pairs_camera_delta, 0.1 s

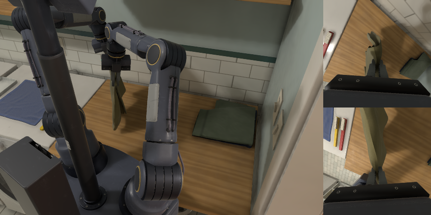R -191 -102 1137, -13 78 61, 98 -1 22, 7. L -225 -212 1270, 21 73 65, 96 -28 -1, 9. Base. Camera 927, -1 -77 -64

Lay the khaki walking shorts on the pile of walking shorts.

R: position x=+1 y=+0 z=+0 rotation rx=+0.0 ry=+0.1 rz=+0.1 grip=-3 | L: position x=+1 y=+0 z=+0 rotation rx=+0.0 ry=+0.0 rz=+0.0 grip=-1 | base forward=+23 left=-15 turn_left=-6.9
